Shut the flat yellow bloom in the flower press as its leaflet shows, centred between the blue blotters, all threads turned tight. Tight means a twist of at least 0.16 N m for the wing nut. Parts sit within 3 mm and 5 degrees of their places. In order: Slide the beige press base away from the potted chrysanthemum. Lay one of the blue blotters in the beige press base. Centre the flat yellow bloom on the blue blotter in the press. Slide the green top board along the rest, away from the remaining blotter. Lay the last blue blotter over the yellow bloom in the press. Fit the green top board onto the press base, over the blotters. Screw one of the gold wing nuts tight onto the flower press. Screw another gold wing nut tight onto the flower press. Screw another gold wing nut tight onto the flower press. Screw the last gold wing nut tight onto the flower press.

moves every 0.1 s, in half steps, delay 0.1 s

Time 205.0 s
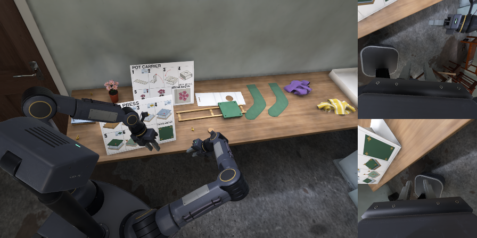C552 R537770401452586516582551474032e559681323 L489729381548587485583450474032e395639368

B503495503
B507490507
B512483512
B518477516
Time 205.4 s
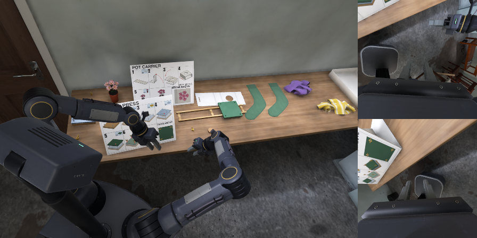C552 R538770403452586515583551476032e562682325 L490729383548586486583450475032e398639368

B522471520
B527465524
B530461527
B534457530
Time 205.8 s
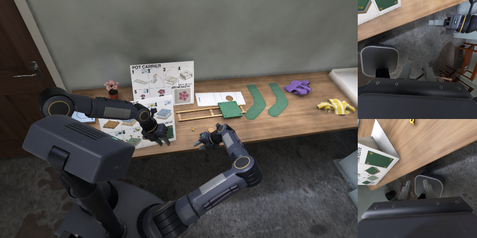C552 R549770413451586512584551481032e576682336 L502729390549586489584450481032e409639369

B536454533
B539449536
B541447538
B542447538
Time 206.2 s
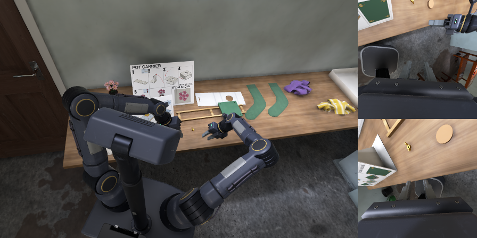C552 R562770431450586506586551490032e597682356 L519729402550586494586450490032e428639372

B543446538
B543445539
B543445539
B542447538
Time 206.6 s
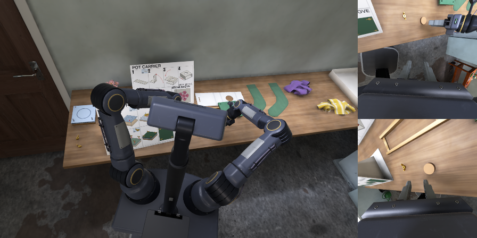C552 R576770452449586500586551500032e618682381 L536729419550586500586450500032e449639378

B540449536
B537452533
B535454532
B532458530
